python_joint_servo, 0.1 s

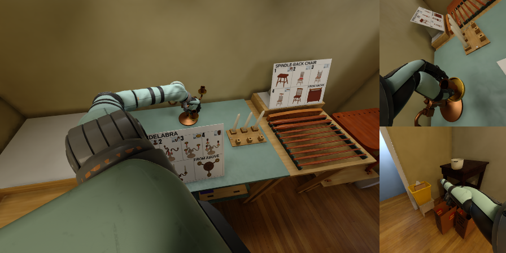R joints -28 44 44 99 55 -53 89, 277 -707 337, 74 6 -67, 8 -100 0, 0, tips 54 81 67, 19 68 88, 4 70 94. L joints -2 67 -11 87 77 -47 13, 403 528 203, -1 3 -100, -100 2 1, 23, tips 15 -21 104, 20 -56 106, 5 -57 105. Torso joints 418. Base. Head 54 50. Camera 37 62 787, 37 52 -77, 81 -59 0
right.servo_j([-0.482, 0.770, 0.768, 1.723, 0.966, -0.932, 1.555])
right.gripper.move(0.000)
right.move_thumb(0.054, 0.081, 0.067)
right.move_index(0.019, 0.068, 0.088)
right.move_middle(0.004, 0.070, 0.094)
left.servo_j([-0.029, 1.169, -0.192, 1.519, 1.344, -0.824, 0.227])
left.gripper.move(0.023)
left.move_thumb(0.015, -0.021, 0.104)
left.move_index(0.020, -0.056, 0.106)
left.move_middle(0.005, -0.057, 0.105)
torso.move(0.418)
base.move(0.000, 0.000, 0.000)
head.move(0.943, 0.873)

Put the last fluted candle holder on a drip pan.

right.servo_j([-0.481, 0.770, 0.769, 1.727, 0.964, -0.936, 1.558])
left.servo_j([0.068, 1.132, -0.168, 1.301, 1.883, -1.021, -0.562])
left.gripper.move(0.008)
left.move_thumb(0.014, -0.030, 0.102)
left.move_index(0.019, -0.050, 0.104)
left.move_middle(0.005, -0.053, 0.104)
head.move(0.942, 0.873)
